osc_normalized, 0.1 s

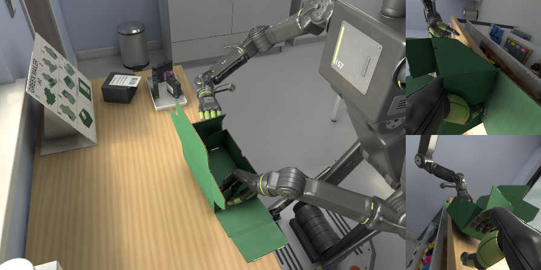R 421 -180 847, 11 68 -73, 11 72 69, 53, tips 15 13 124, 21 82 125, 4 81 125, -13 83 122, -28 85 109. L 476 85 824, 70 -2 -72, 2 100 -1, 0, tips 17 -38 124, 20 -53 126, 4 -49 123, -12 -46 120, -27 -48 109. Base. Camera 723 672 1641, -21 -72 -66, -96 29 -1

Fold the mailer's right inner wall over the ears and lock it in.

[0.012, -0.017, 0.003, -0.002, 0.002, 0.038, -0.17, 0.000, 0.000, 0.000, 0.000, 0.000, 0.000, 0.000, 0.000, 0.000, 0.000, 0.000, 0.000, 0.000, 0.000, 0.000, 0.000, 0.000, 0.000, 0.000, 0.000, 0.000, 1.00, 0.000, 0.000, 0.000, 0.000, 0.000, 0.000, 0.000, 0.000, 0.000, 0.000, 0.000, 0.000, 0.000, 0.000, 0.000, 0.000, 0.000, 0.000]
